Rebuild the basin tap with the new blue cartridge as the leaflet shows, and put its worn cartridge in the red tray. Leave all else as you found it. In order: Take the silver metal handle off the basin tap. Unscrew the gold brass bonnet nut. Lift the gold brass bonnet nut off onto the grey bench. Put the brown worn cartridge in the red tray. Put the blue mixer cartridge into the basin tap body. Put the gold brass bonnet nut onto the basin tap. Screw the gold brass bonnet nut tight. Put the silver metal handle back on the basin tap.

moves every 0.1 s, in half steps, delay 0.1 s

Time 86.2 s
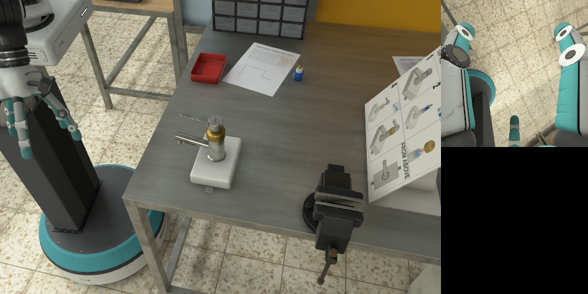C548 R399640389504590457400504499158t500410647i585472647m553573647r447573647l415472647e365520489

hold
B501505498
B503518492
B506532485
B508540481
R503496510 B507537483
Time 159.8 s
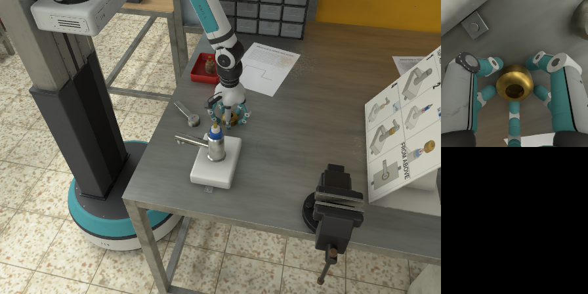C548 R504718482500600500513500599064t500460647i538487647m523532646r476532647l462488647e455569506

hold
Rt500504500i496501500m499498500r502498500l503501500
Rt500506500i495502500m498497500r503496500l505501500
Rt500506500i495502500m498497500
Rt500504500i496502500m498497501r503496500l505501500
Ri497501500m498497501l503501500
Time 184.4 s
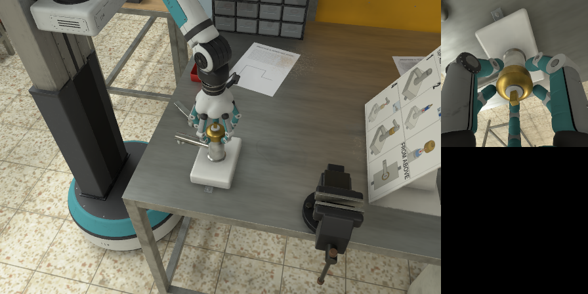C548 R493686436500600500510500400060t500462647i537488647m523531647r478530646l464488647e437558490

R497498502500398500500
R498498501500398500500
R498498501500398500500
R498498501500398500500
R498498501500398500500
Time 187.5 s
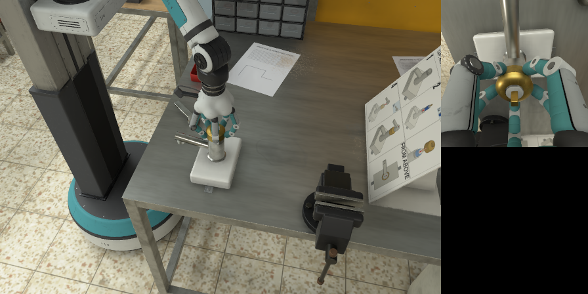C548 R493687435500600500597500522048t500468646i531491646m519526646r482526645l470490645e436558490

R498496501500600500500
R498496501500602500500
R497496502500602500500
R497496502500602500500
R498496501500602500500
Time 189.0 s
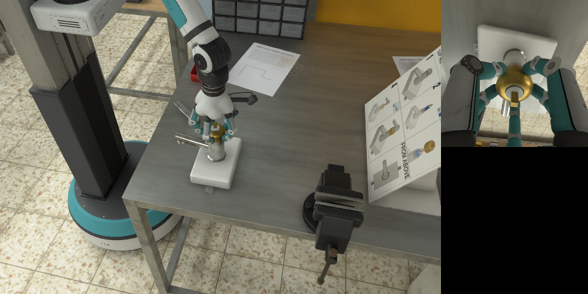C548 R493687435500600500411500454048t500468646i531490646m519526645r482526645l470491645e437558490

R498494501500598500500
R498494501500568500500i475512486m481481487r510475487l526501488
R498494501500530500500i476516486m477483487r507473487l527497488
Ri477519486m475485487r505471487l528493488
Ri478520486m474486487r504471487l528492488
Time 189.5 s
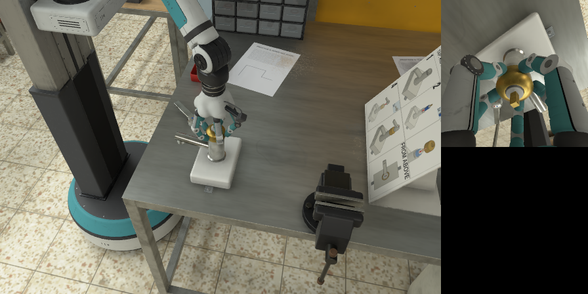C548 R493687436500600500402500519048t500468645i528484645m524521645r488529645l468497645e437558490

Ri478521486m474487487r503471487l528491487
R498494501500520500500
R498494501500538500500i478522486m474487487r503470487l529491487
R498494501500534500500i479523486l530490487
hold
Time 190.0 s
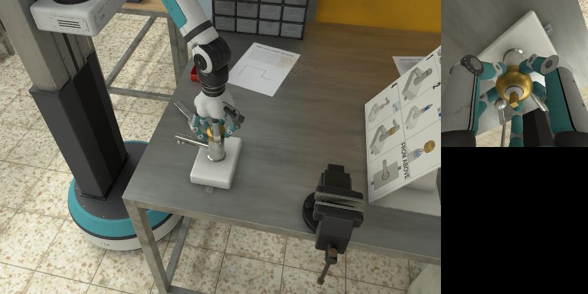C548 R493687435500600500405500530047t500468645i528485645m523522645r486528645l468495645e436558490

R500494503500510500500i480524485m473488486r502469486l531488486
hold
Rt500516493i479518488m478486489r506473488l528493488
Rt500507498i491506497m492494497r503490497l511499497
Rt500499500i500499500m500499500r501500500l498507500
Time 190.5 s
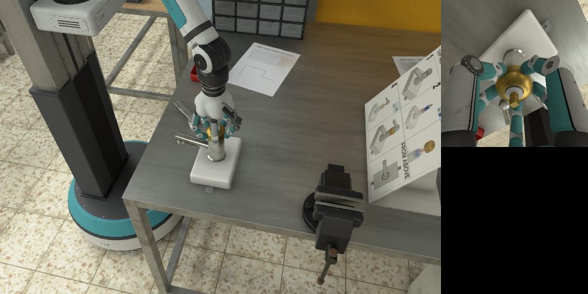C548 R493687435500600501406500534048t500468645i529488645m522522645r486529645l470487645e437558490

R497492502i500499500m500501500r499500500l497507500
Rt500499500i501499500l498503500
R497494502t500499499m499501499r498499499l499503499
R497494502t500498499i502500499m500501499r498500499l498501499
R498480501t500496499i503499499m501503499r497502499l496501499
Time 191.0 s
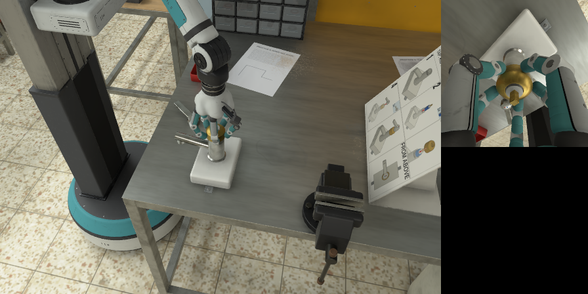C548 R493686435500600501407500537052t500466646i531485646m524524646r485531646l466493646e436558490

R498464501t500497500i503499499
R498452501i503500500m501503500r498502500l498499500
R497446502t500499501i503501501m500504501r497501501l499497501
R496450505500498500500t500499501i503502501m499504501r496500501l500496501
R496462508500496500500t500499501i503502501m498504501r496499501l500496501
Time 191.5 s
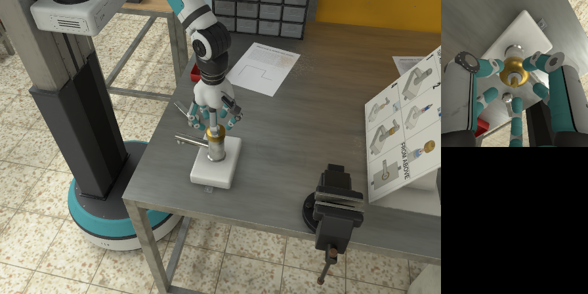C548 R493676435500600500407500538059t500462645i534485646m525527645r482533645l463493645e434553492

R490476523500488500500t500499501r497499501
R482482539500478500500r498500501
R474490555500470500500i501501500l500499500
R473496563500466500500r499500500
R471504565500464500500
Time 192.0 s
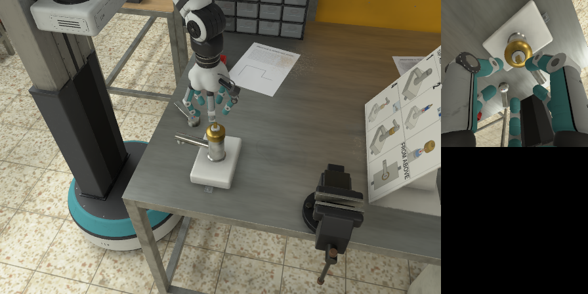C548 R490670443500600500403500523062t500461647i537487646m523531646r477532647l463489646e430545498

R471510565500464500500
R471516565501466502500
R470518563501466502500m500501501
R472524559500464500500
R474530558500464500500
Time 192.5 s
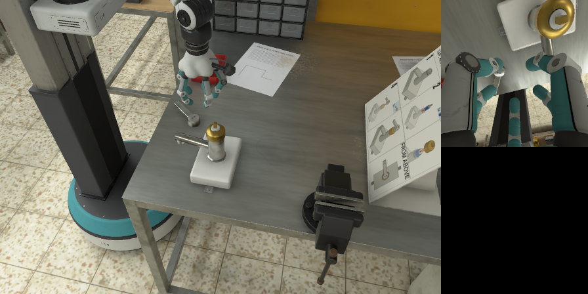C548 R482674461500600500401500489062t500461647i537488646m523531646r477532647l463488646e426538506

R474538555500466500500
R476542551500466500500
R478548544502464499500
R481554537502464499500
R483560531500466500500
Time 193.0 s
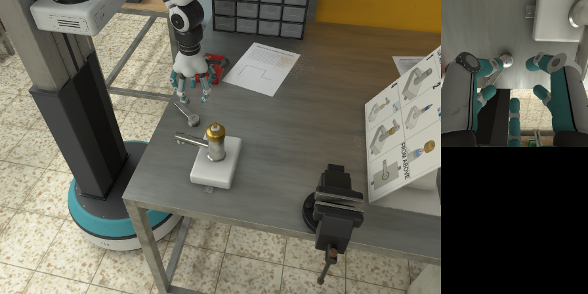C548 R476685475500600500410500456063t500461647i537488646m523532647r477532647l463488646e428538509

R488564524500466500500
R491560517500468500500
R493552510500472500500
R496540505500478500500
R497528502500482500500
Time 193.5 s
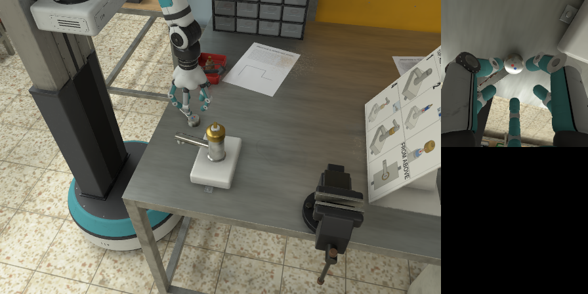C548 R474701481500600500428500431063t500461647i537488646m523532647r477532647l463488646e437547506

R497514500502458499500
R499504498502420499500
R497500500499400498500
R498498501499396498500
R498498501500396500500
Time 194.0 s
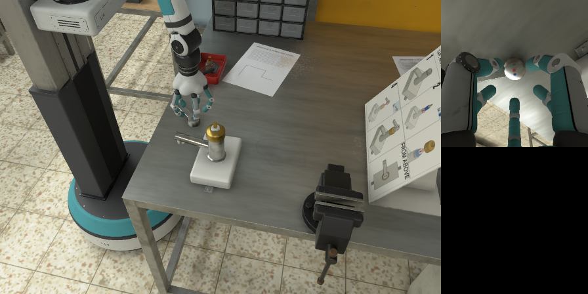C548 R473706482500600500476500403063t500461647i537488646m523532647r477532647l463488646e439549504

R497498500500396500500
R497498500500396500500
R497498500500396500500
R500498500500396500500
R500498500500396500500
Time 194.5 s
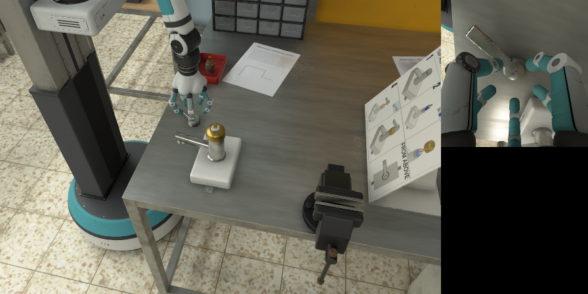C548 R473705482500600500568500427063t500461647i537488646m523532647r477532647l463488646e439549504

R497500500500412500500
R497500500500452500500
hold
hold
hold
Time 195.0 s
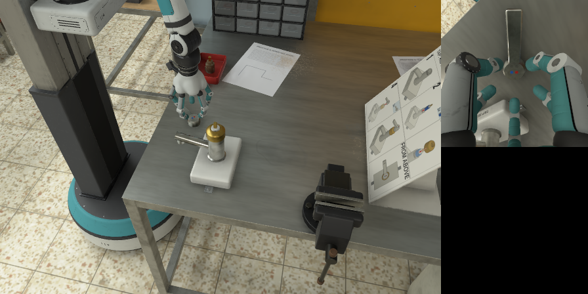C548 R474706482500600500598500479063t500461647i537488646m523532647r477532647l463488646e439549504

hold
hold
R497502500
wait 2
R499500498t500501500m499499500
R499514498t500503500i497501500m498497500r502497500l503501500
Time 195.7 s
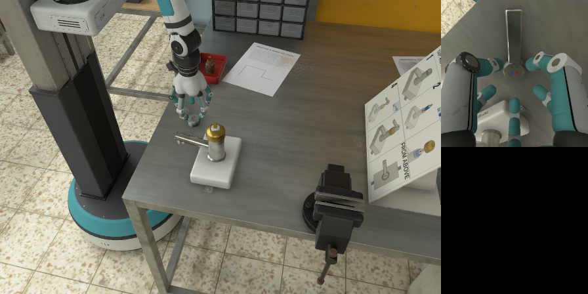C548 R473706481500600500598500478063t500461647i537488646m523532647r477532647l463488646e439550504

R499530498t500506498i493502498m495493497r505494498l507502498
R497540500t500501500i499500500m499498500r501499500l501500500
R498542501t500501500i499500500m499498500r501499500l501500500
R498536501t500506498i492503497m495492497r505493497l508502497
R497526500t500500501i500500501m501501500r500500501l500500501
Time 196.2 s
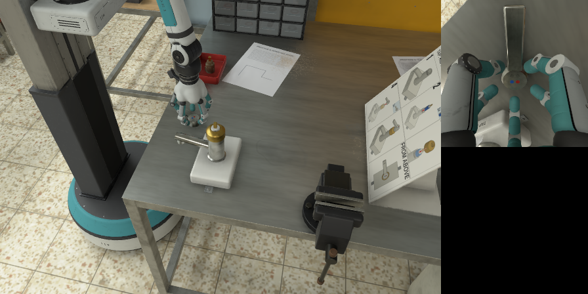C548 R474714481500600500598500478055t500464646i534489646m520528646r479529646l466489646e444556501

R497514500t500499501r499501501
hold
hold
Rt500499500
Rt500503500i498501500m499499501r501498500l502501500
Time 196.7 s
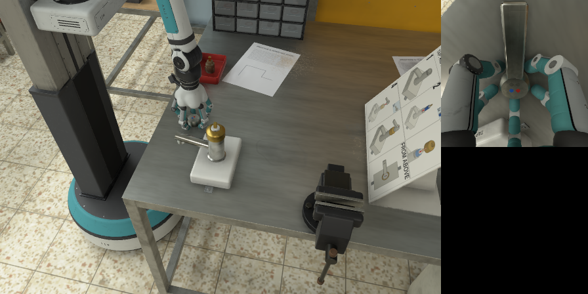C548 R473718481500600500598500478055t500464647i534489647m521529646r479529647l466489647e445559500

Rt500506500i495502500m497496501r503496500l505502500
hold
Rt500506500i495502500m496495500r503496500l505502500
Rt500502500i497501500l502501500
Rt500507497i491503496m494492496r506492496l509503496
R498494501t500512494i484505492m490486492r510486492l516505492
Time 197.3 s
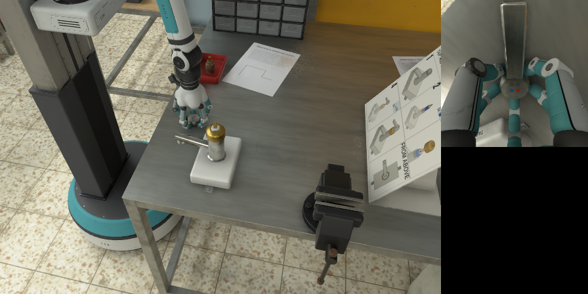C548 R473718481500600500598500478043t500471647i528491647m518524647r482524647l472491647e445559500

R498480501t500512494i484505492
R499460498500498500500t500512495i484505493m490486492r509487493l516505493
R499436496500490500500t500514493i481506490m488483490r511485491l519505491
R500418493500484500500t500515493i480507490m488482489r512483490l520506490
R503406485500480500500
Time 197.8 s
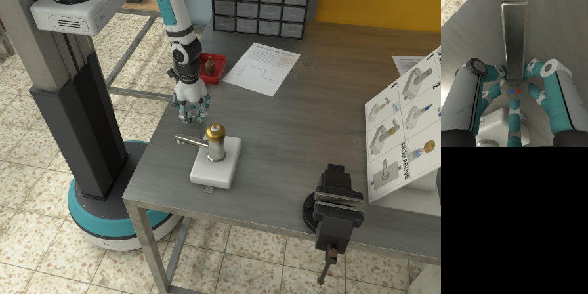C548 R474710481500600500598500481038t500473646i526492645m516522646r485521645l475492645e442553502

R509400476501478502500r511484491l519505490
R515402463501478502500
R519408453500478500500i481506490m489483490r511485491
R523418442500478500500
R529426433500480500500
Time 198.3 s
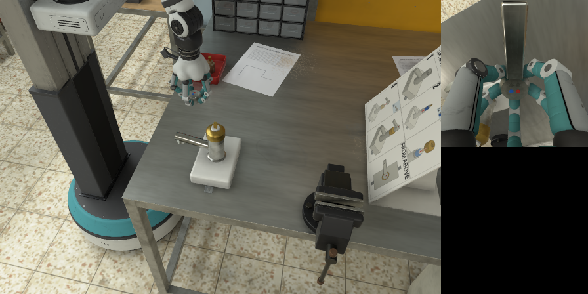C548 R477685473500600500600500502037t500473646i526492645m516522646r485521645l475492645e429539508

R533438422500480500500t500514494i482506491m490484491r510486492l518505491
R536450415500478500500
R534464413498478501500
R536474415498480501500
R532488423500482500500t500513494i483506492l517504492
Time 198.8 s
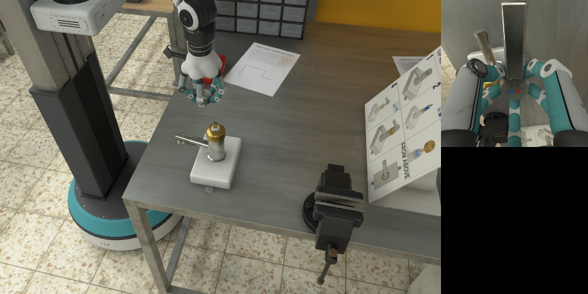C548 R486669451500600500598500522037t500473646i526492645m516522646r485521645l475492645e427541503

R525498438500486500500m491485492r509487493
R517506457499490498500t500512494i484506492l516504492
R511512471499492498500r509488493
R503520488
R499522498
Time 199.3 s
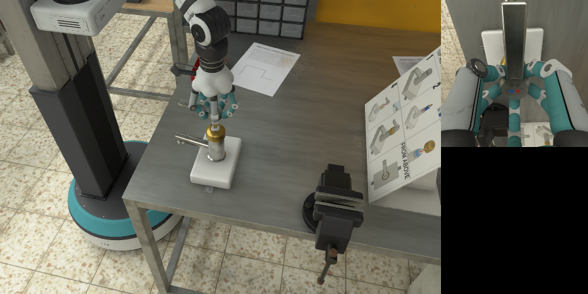C548 R493670436500600501594500534037t500473646i526492646m516522646r485521645l475492645e432550494

R498514501
hold
hold
hold
hold
R498500504
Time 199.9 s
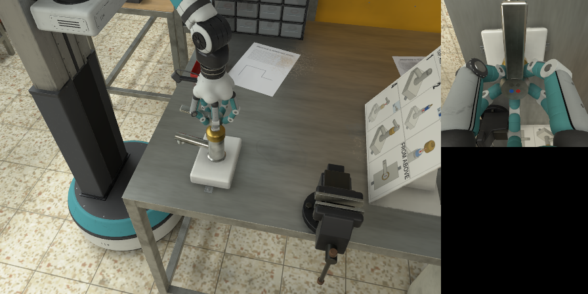C548 R493673435500600500594500534037t500473646i526492646m516522646r485521645l475492645e433552493

R498502504
R498504504500498500500
R497504502
R497504502
R497504502t500513494i483506492r509487493l517503492
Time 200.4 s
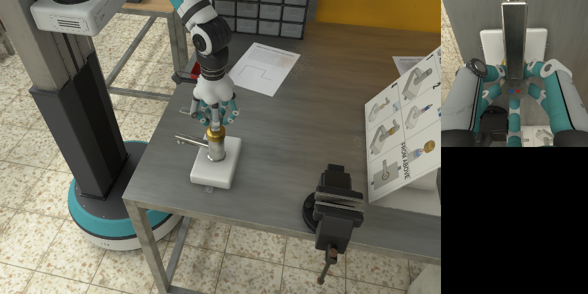C548 R493675435500600500594500535037t500473646i526492646m516522646r485521645l475492645e433552493

R498504501
R498506501
hold
hold
hold
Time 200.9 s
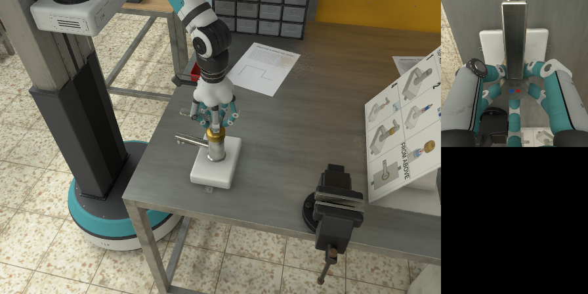C548 R493676435500600500594500535037t500473646i526492646m516522646r485521645l475492645e434553492

hold
hold
R498496504m492485492
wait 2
R500502503t500519489i475509485m487478486r514481487l525506486
R500510503t500523488i471510482m484474483r516477484l529507483
R498514504t500523487i471510481m484474482r517477483l529507482
R498514504t500523487i470511481m484474482r517476483l530507482
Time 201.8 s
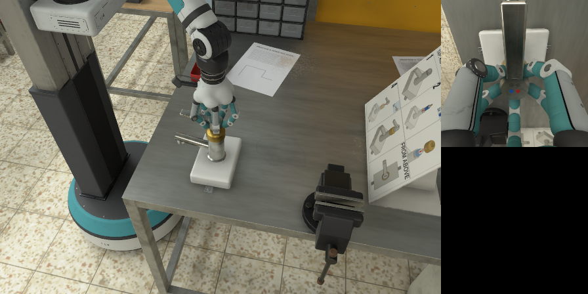C548 R493678435500600500594500535036t500474646i525491645m516521645r485521645l475492645e434553492

R498516504
R498520504
R498520504m484473481l530507481
Ri469510480m481474480r518475481l530510480
Rt500524487l531510480
